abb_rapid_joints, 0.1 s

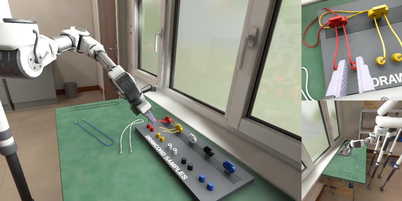R joints -59 100 113 137 -43 -65 -93, 680 -28 83, 56 0 -83, -1 -100 0, 16. Torso joints 660. Base. Camera 323 -628 452, 47 80 -37, 87 -49 3
MoveAbsJ [-58.8,99.8,112.6,136.7,-43.0,-64.5,-92.7], vmax, fine, tool0;
g_MoveTo 16.4;
Set_torso [659.5];
Set_base [0.0,0.0,0.0];

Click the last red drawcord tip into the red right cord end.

MoveAbsJ [-58.3,97.6,115.7,136.9,-35.0,-65.5,-96.2], vmax, fine, tool0;
Set_torso [658.1];
